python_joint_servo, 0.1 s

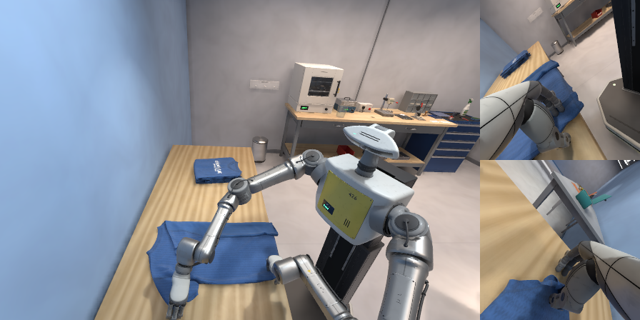R joints 66 26 -72 58 79 -38 -31, 819 -59 20, 24 -10 -97, 37 93 0, 44, tips 14 21 134, 25 81 136, 7 81 135, -11 81 131. L joints 59 42 -86 127 69 -46 -18, 387 -10 20, 0 0 -100, 37 93 0, 41, tips 14 -22 134, 25 -79 135, 7 -80 135, -11 -80 131. Torso joints 739. Base. Camera 854 423 963, -41 -76 -50, -90 44 7
right.servo_j([1.159, 0.448, -1.248, 1.020, 1.375, -0.655, -0.536])
right.gripper.move(0.044)
right.move_thumb(0.014, 0.021, 0.134)
right.move_index(0.025, 0.081, 0.136)
right.move_middle(0.007, 0.081, 0.135)
right.move_ring(-0.011, 0.081, 0.131)
left.servo_j([1.028, 0.733, -1.505, 2.218, 1.210, -0.810, -0.311])
left.gripper.move(0.041)
left.move_thumb(0.014, -0.022, 0.134)
left.move_index(0.025, -0.079, 0.135)
left.move_middle(0.007, -0.080, 0.135)
left.move_ring(-0.011, -0.080, 0.131)
torso.move(0.739)
base.move(0.000, 0.000, 0.000)

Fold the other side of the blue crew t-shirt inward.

right.servo_j([1.156, 0.436, -1.245, 0.998, 1.384, -0.652, -0.555])
right.move_thumb(0.013, 0.021, 0.134)
right.move_index(0.025, 0.081, 0.135)
left.servo_j([1.021, 0.729, -1.510, 2.209, 1.204, -0.806, -0.317])
left.gripper.move(0.042)
left.move_index(0.025, -0.080, 0.135)
